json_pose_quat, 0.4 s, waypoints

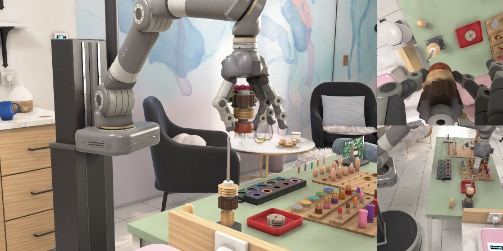R 658 -282 325, 0 0 -100, 66 75 0, 44, tips 0 -35 176, 30 99 175, 0 32 178, -30 95 177. Base. Camera 1032 -1301 501, -45 88 -17, 89 46 0
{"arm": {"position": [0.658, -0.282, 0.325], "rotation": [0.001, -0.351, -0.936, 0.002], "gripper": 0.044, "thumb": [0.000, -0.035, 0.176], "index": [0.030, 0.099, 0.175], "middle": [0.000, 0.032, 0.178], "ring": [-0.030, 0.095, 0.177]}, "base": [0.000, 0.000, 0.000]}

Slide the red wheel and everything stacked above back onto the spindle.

{"arm": {"position": [0.631, -0.290, 0.321], "rotation": [-0.002, -0.354, -0.935, 0.001], "gripper": 0.029, "thumb": [0.000, -0.019, 0.172], "middle": [0.000, 0.009, 0.171], "ring": [-0.030, 0.094, 0.177]}}
